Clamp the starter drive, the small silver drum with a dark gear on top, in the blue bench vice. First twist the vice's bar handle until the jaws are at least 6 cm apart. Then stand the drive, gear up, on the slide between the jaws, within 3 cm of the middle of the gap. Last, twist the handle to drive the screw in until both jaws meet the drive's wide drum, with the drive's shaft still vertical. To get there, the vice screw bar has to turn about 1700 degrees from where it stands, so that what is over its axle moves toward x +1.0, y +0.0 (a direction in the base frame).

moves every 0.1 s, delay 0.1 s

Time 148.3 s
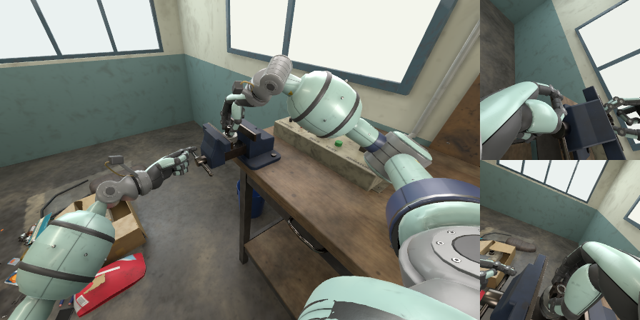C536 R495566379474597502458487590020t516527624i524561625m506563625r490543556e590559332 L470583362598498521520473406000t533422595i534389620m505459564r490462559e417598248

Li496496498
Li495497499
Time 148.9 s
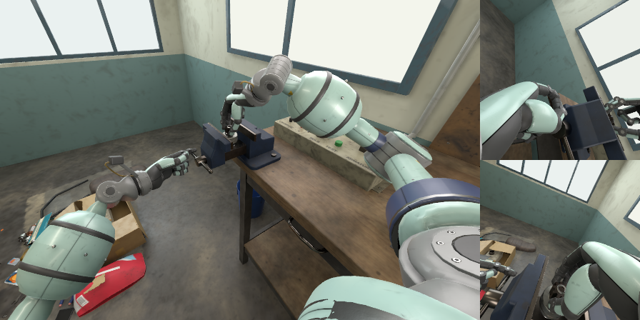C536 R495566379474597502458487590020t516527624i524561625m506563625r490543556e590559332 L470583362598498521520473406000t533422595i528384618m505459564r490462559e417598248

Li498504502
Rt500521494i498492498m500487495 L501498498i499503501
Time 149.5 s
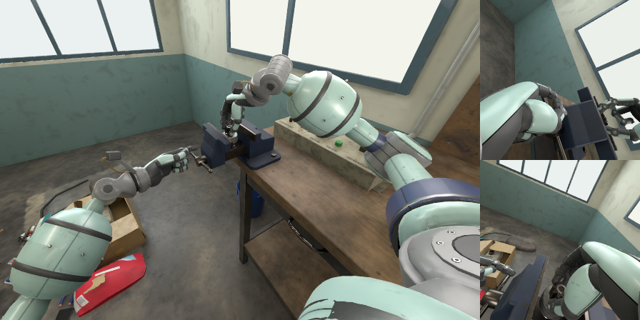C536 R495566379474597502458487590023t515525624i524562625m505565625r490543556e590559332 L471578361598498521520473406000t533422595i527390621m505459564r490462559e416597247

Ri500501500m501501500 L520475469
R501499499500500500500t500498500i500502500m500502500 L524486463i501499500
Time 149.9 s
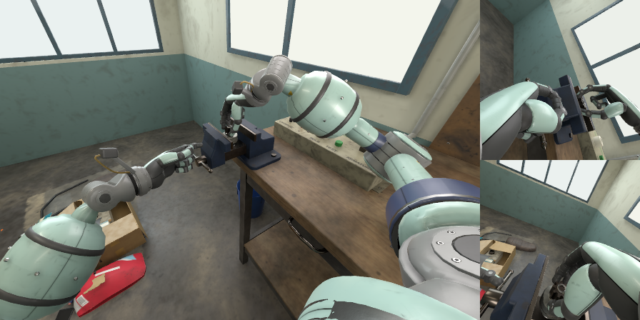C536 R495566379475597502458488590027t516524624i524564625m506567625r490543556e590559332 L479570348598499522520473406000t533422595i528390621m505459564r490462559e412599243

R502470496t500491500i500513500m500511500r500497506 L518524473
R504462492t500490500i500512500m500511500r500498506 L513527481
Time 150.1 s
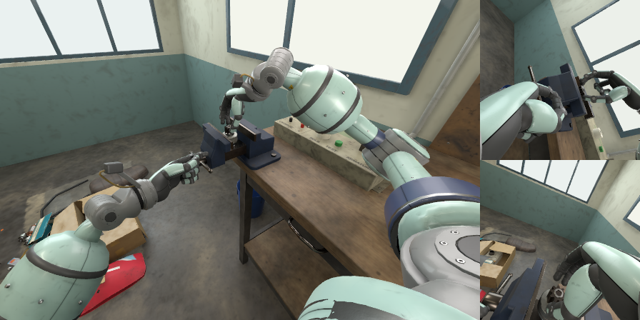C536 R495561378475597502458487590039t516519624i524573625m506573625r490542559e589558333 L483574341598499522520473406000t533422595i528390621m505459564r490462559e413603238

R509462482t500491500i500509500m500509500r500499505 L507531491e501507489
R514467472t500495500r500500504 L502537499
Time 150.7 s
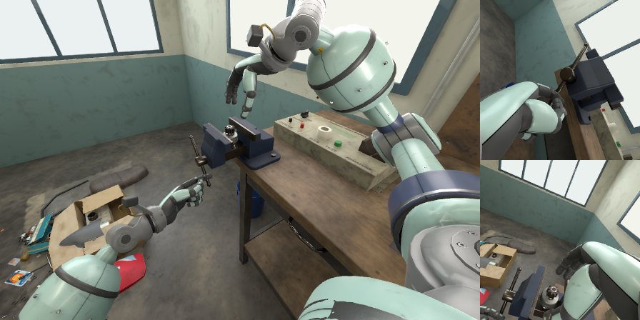C536 R502541363474597503458487590059t515510624i524584625m506584625r490540566e590550334 L481595345598498521520475405000t533422595i532397624m505459564r490462559e415608233

R507491487 L487505523i496494498
L495500510i495493498
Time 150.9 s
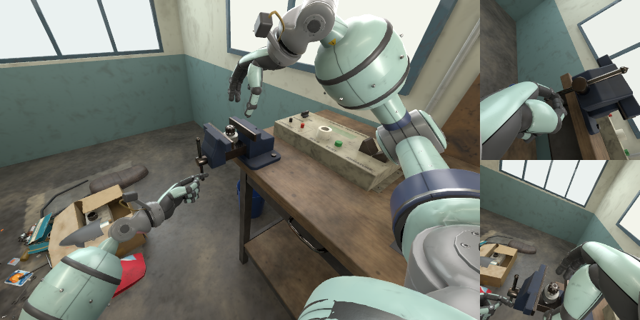C536 R504539359475597502459487590059t515510624i524584625m506584625r490540566e592548333 L477598351598498521520474406000t533422595i529396624m505459564r490462559e416607236

R502499498 L500498502i497493497
Li500497499
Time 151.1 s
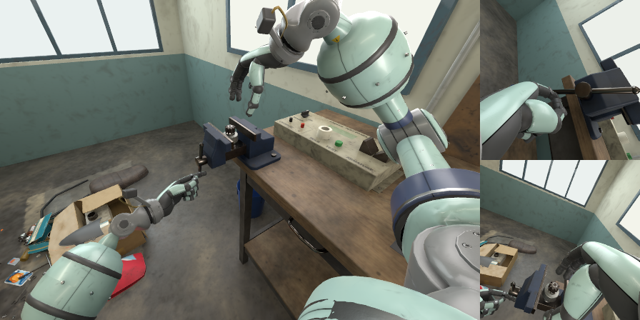C536 R504539358475597502458487590059t515510624i524584625m506584625r490540566e592547333 L477598352598498521520473406000t533422595i527391622m505459564r490462559e416606237

Li502499499
hold
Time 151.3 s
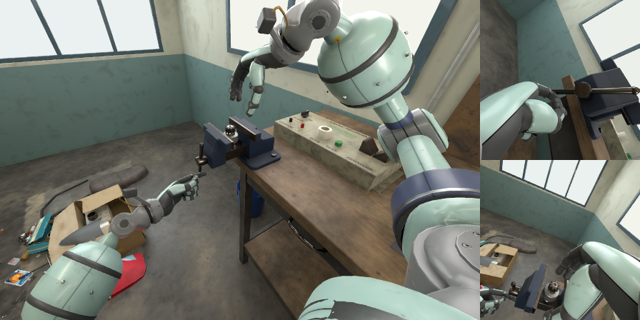C536 R505538358475597502458487590059t515510624i524584625m506584625r490540566e592547333 L477598352598498521519473406000t533422595i526389621m505459564r490462559e417606238

R500500500 Li503500500
R499499499
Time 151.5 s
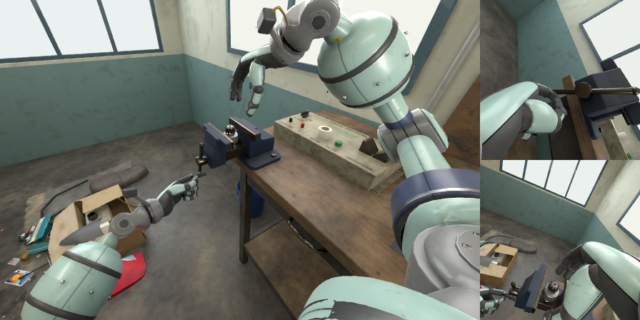C536 R505539358475597502458487590059t515510624i524584625m506584625r490540566e592547333 L477598352598498521520473406000t533422595i527391621m505459564r490462559e416605238

Li503499500
hold
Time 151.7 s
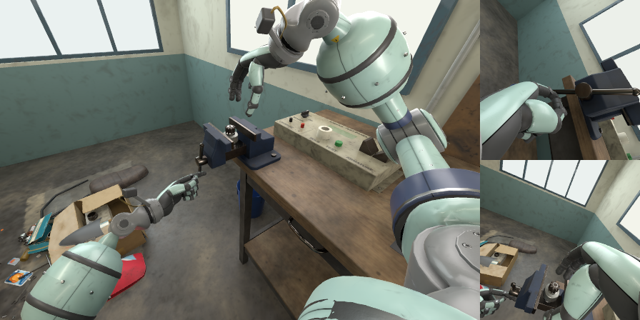C536 R504538358475597502458487590059t515510624i524584625m506584625r490540566e592547333 L477598352598498521520473406000t533422595i528390622m505459564r490462559e416605238

hold
L494492510
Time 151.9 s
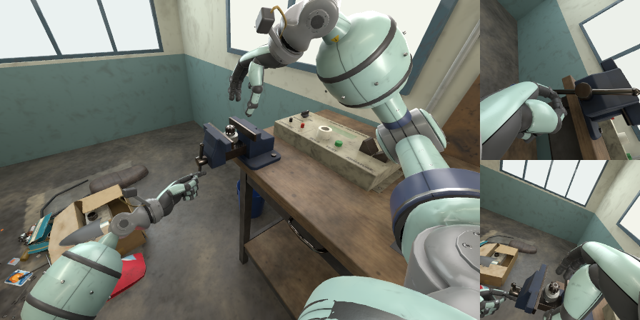C536 R504538358475597502458487590059t515510624i524584625m506584625r490540566e591547333 L477598352598498521520473406000t533422595i529391622m505459564r490462559e416605238

L486484521
L485468525i503496498
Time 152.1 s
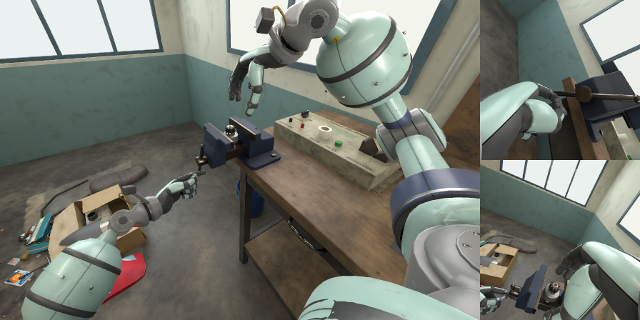C536 R504538358475597502458487590059t515510624i524584625m506584625r490540566e591547334 L475597355598498521519472406000t533422595i526395623m505459564r490462559e416605239

L488456521i504496498
L497447507i505495498
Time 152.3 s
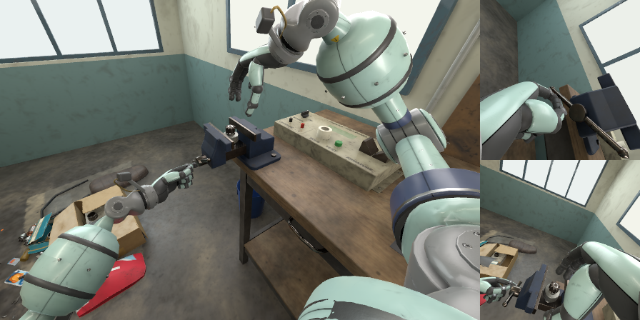C536 R504538358475597502458487590059t515510624i524584625m506584625r490540566e591547333 L472591360598498521519472406000t533422595i526394623m505459564r490462559e416601244

L507446492i506493497
L517453476i507494498
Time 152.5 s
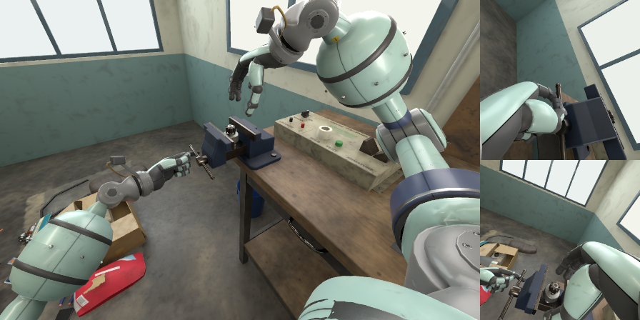C537 R504539358475597502458488590059t515510624i524584625m506584625r490540566e592547333 L472581360598499521520471406000t533422595i525390621m505459564r490462559e414596247

L525467464e487497493
L529488458i507502500
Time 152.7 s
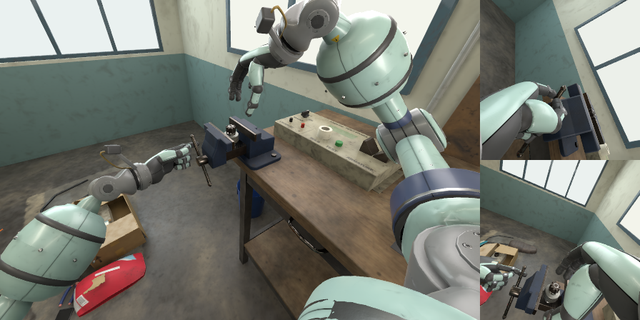C537 R504539358475597502458487590059t515510624i524584625m506584625r490540566e592547333 L475572355598499521520471406000t533422595i528381617m505459564r490462559e410593246

L530506457i505506502
L527526463i502508504
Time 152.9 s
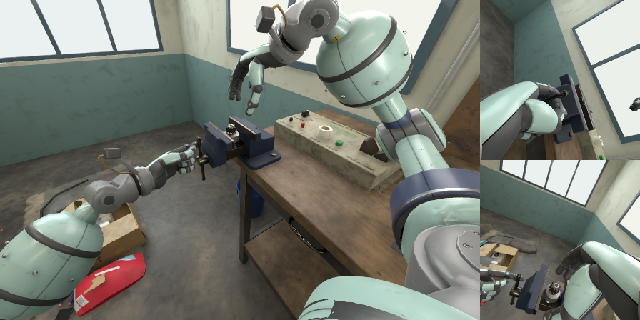C536 R504538358475597502458488590059t515510624i524584625m506584625r490540566e592547333 L481571347598498522521472406000t533422595i534378615m505459564r490462559e408595243

L521541473i500512506
L510551488i497514507
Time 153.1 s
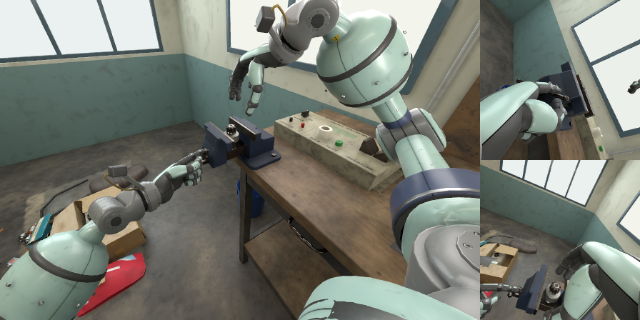C536 R504538358475597502458487590059t515510624i524584625m506584625r490540566e591547333 L485576341598498522521474406000t533422595i540379615m505459564r490462559e409600238

L500554504i494511506
L489548521i491509504
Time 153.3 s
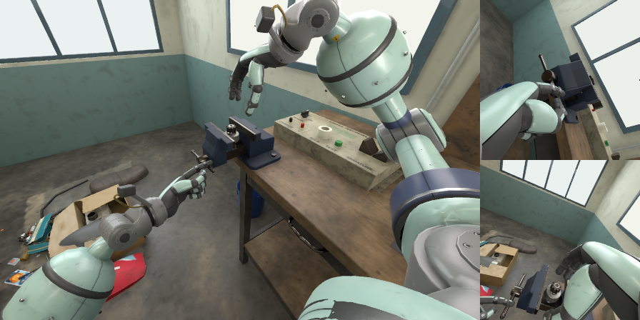C536 R504538358475597502458487590059t515510624i524584625m506584625r490540566e591547334 L486585341598498522520475405000t533422595i542389619m505459564r490462559e411605235

L481537533i490506503
L476518541i490499501
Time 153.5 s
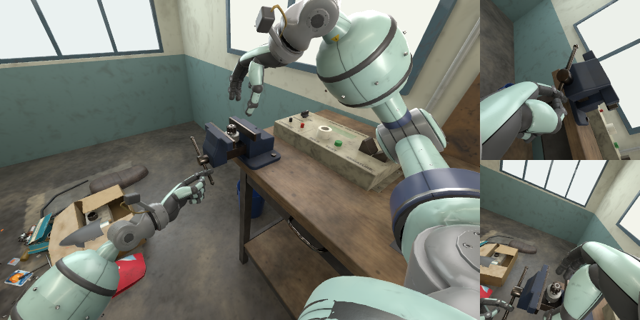C536 R504538358475597502458487590059t515510624i524584625m506584625r490540566e591547334 L483593346598498521520476405000t533422595i538402624m505459564r490462559e411604235

L475499542i492495499
L479478536i494492499
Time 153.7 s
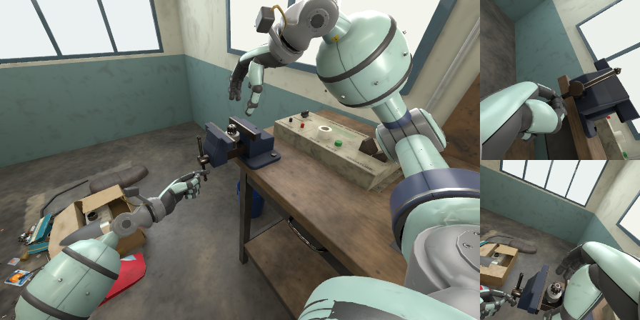C536 R504538358475597502458487590059t515510624i524584625m506584625r490540566e591547334 L477595354598498521520475405000t533422595i530411626m505459564r490462559e412602239

L486463527i496480496
L495451512i498476495e492470523
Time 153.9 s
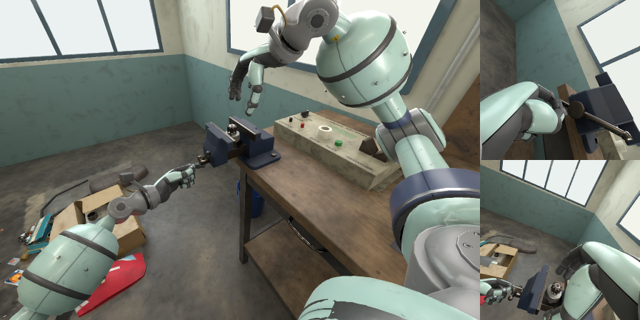C536 R504538358475597502458487590059t515510624i524584625m506584625r490540566e591547334 L473590360598498521519473406000t533422595i523413626m505459564r490462559e413598244

L505446497i499476494e486472514
L515452480i506485495
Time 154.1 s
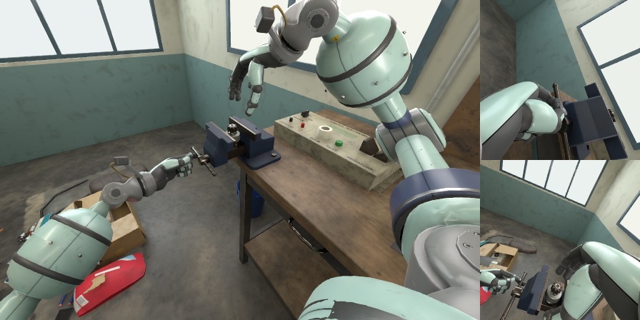C537 R504538358475597502458488590059t515510624i524584625m506584625r490540566e591547333 L473581361598498521519472406000t533422595i518393622m505459564r490462559e411593247

L523466466i508494498
L529485458i510499500
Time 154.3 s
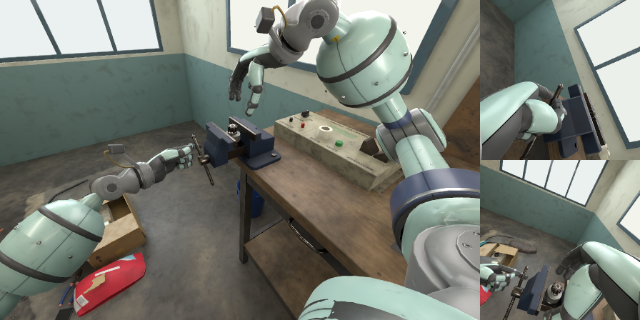C537 R504539358475597502458487590059t515510624i524584625m506584625r490540566e592547333 L476573357598499521520472406000t533422595i519380616m505459564r490462559e406588248

L531503456i509504502
L528524461i506512506
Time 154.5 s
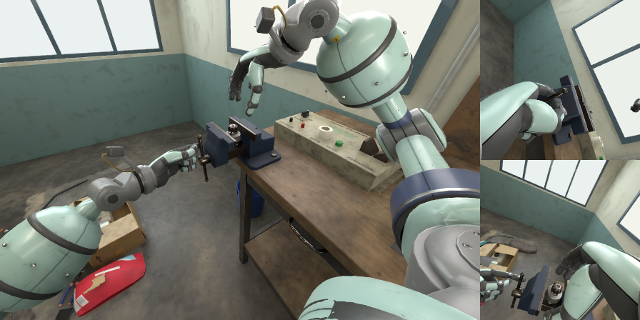C537 R504539358475597502458487590059t515510624i524584625m506584625r490540566e592547333 L481571349598499522521473406000t533422595i526373613m505459564r490462559e404588245

L523539470i502516508
L513550485i497518509
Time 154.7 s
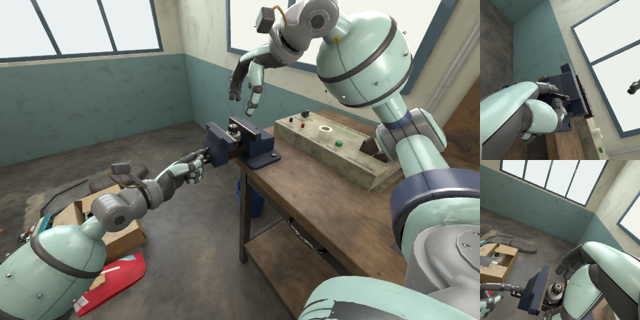C536 R504538358475597502458487590059t515510624i524584625m506584625r490540566e592547333 L486575342597498522521474406000t533422595i535374613m505459564r490462559e405595240

L504555500i495516508
L493549516i490515507e501496508
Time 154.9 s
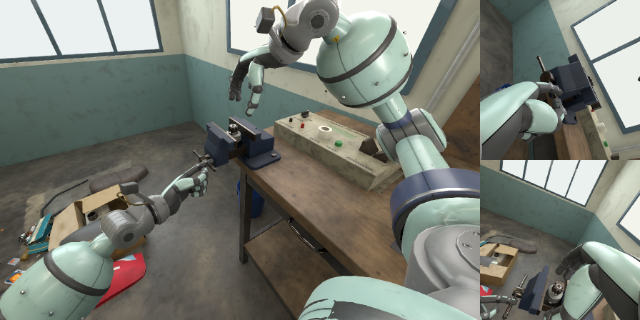C536 R504538358475597502458487590059t515510624i524584625m506584625r490540566e592547334 L487584341598498522521476405000t533422595i539384617m505459564r490462559e407599237

L483540529i489509504e507493517
L476522538i489504502e514492524
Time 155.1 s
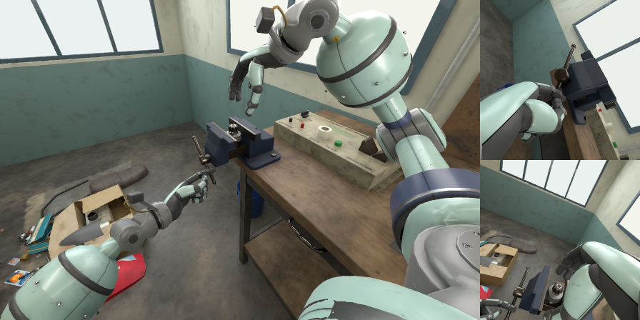C536 R504538358475597502458487590059t515510624i524584625m506584625r490540566e591547334 L485592346598498521520476405000t533422595i536398623m505459564r490462559e407599237

L475505542i491496500e520491529
L479483538i495494500
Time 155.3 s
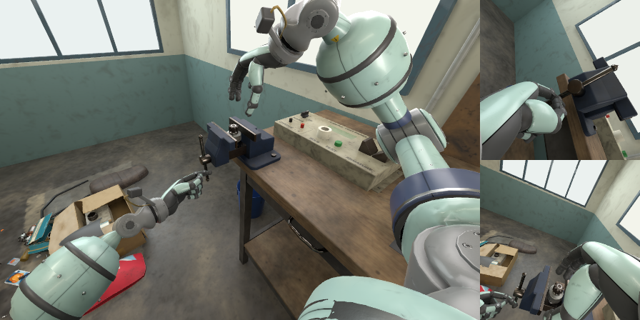C536 R504538358475597502458487590059t515510624i524584625m506584625r490540566e592547334 L479595354598498521520475405000t533422595i528408625m505459564r490462559e408598241

L484467530i498482496
L494454516i500478495
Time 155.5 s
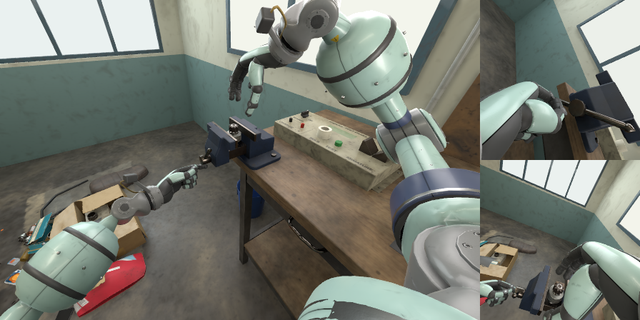C536 R504538358475597502458487590059t515510624i524584625m506584625r490540566e591547334 L475591360598498521520473406000t533422595i522411626m505459564r490462559e410595246

L503447500i504478495
L513451483i508485495
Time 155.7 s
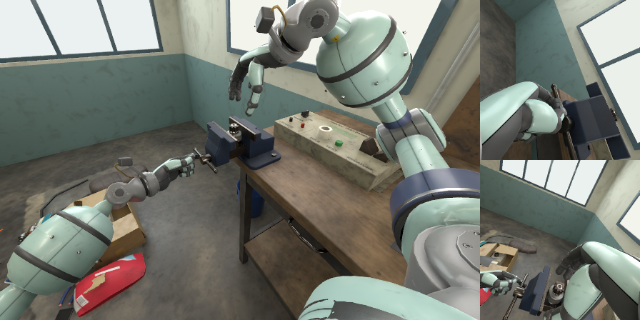C536 R504538358475597502458488590059t515510624i524584625m506584625r490540566e591547333 L474582362598498521519472406000t533422595i518395623m505459564r490462559e409589249

L522461468i510494497e485486497
L528480459i510499500
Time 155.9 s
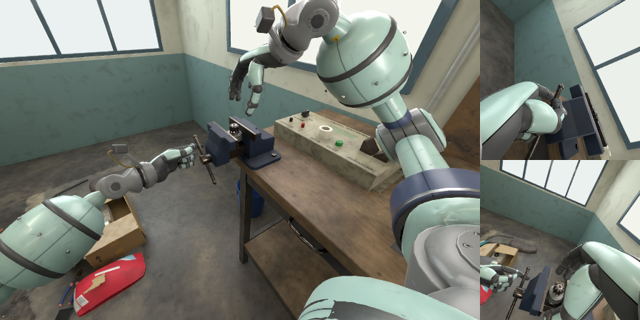C537 R504538358475597502458488590059t515510624i524584625m506584625r490540566e592547333 L477573358598499521520472406000t533422595i521382618m505459564r490462559e404583249

L531499456i509501501
L529521460i504509505
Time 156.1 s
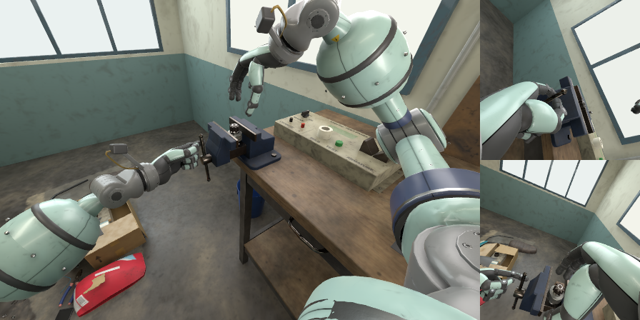C536 R504538358475597502458487590059t515510624i524584625m506584625r490540566e592547333 L482570351598499522521473406000t533422595i528375614m505459564r490462559e401582247

L525537467i502514507
L516549481i497517509
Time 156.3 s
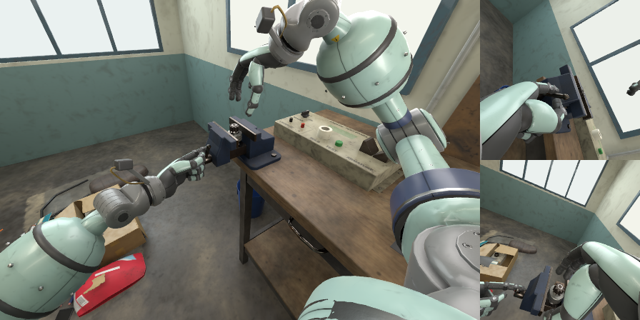C536 R504538358475597502458487590059t515510624i524584625m506584625r490540566e592547333 L487574344597498522521474406000t533422595i536375613m505459564r490462559e402589243

L508555494498502500500i496516508
L500547506497502499500
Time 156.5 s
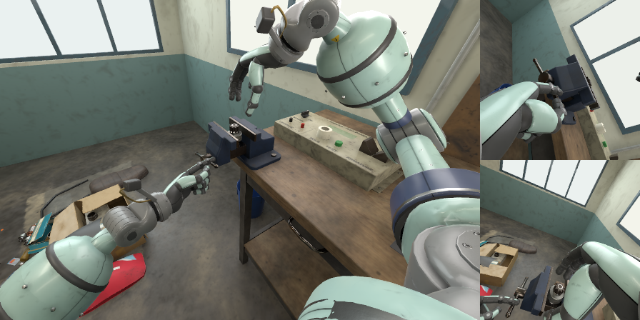C536 R504538358475597502458487590059t515510624i524584625m506584625r490540566e592547333 L488583342598498522521476405000t533422595i539384618m505459564r490462559e404595239

L494534515i493508504e494480516
L488525521497499500500i492505502e503490515
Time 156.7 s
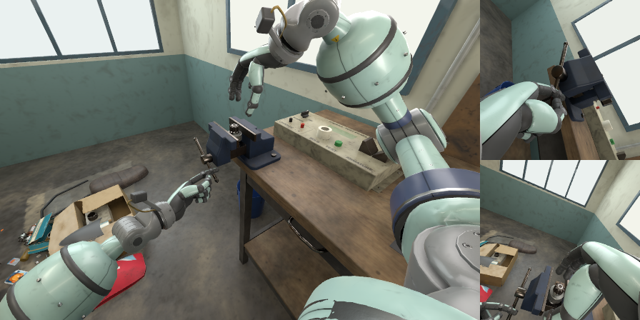C536 R504538358475597502458487590059t515510624i524584625m506584625r490540566e592547334 L488591344598497520519475405000t533422595i537394622m505459564r490462559e403594240

L484518525497499501500
L478508534i494496499
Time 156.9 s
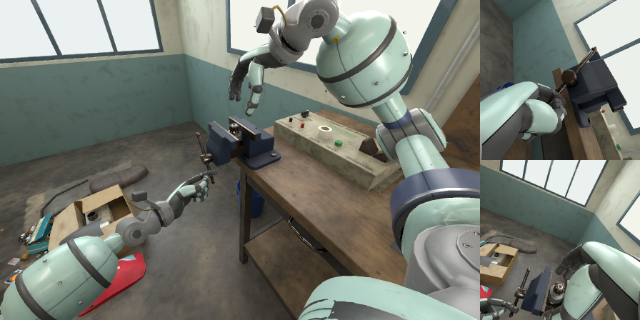C536 R504538358475597502458487590059t515510624i524584625m506584625r490540566e591547334 L485595349598497521519475405000t533422595i533402625m505459564r490462559e403591242

L475493538i495492498
L477477535i496483496
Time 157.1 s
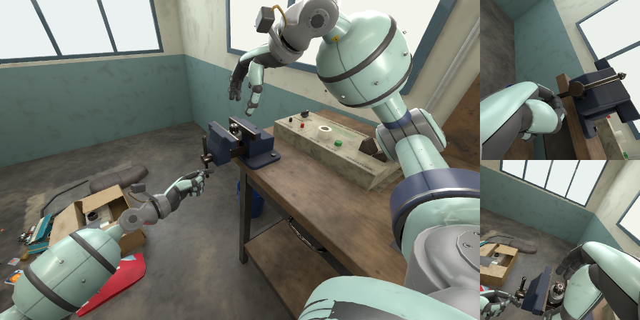C536 R504538358475597502458487590059t515510624i524584625m506584625r490540566e591547334 L480595356598498520519474405000t533422595i527409626m505459564r490462559e406593245

L484462525i498483495
L494451510i499479494e491468518
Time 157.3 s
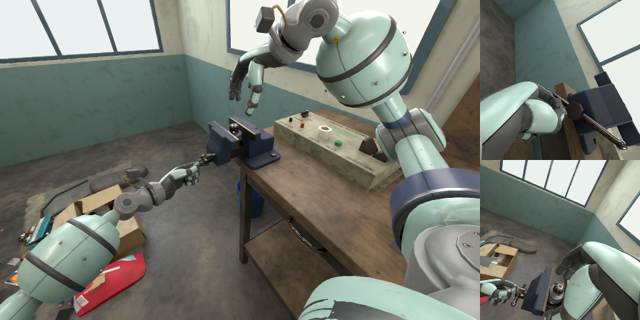C536 R504538358475597502458487590059t515510624i524584625m506584625r490540566e591547333 L476590362598498520519473406000t533422595i522403625m505459564r490462559e409591248

L505449492i500488496e483467510
L516454476i503491497e481473501
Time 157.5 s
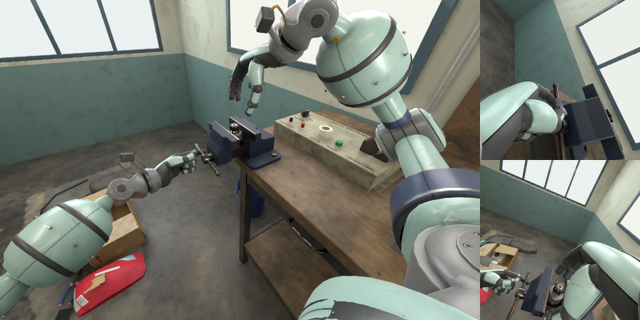C537 R504538358475597502458488590059t515510624i524584625m506584625r490540566e592547333 L476580363598498521519472406000t533422595i518390621m505459564r490462559e406584251

L524469465501500501500i507498499e484483496
L528486461i509502501e489495492
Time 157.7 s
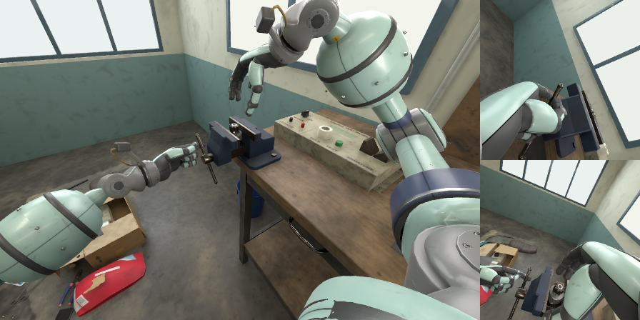C537 R504538358475597502458487590059t515510624i524584625m506584625r490540566e592547333 L479572358598498521520472406000t533422595i517379616m505459564r490462559e400576251

L528501460501501500500i508505503e497512489
L526519463i509511506e505529486
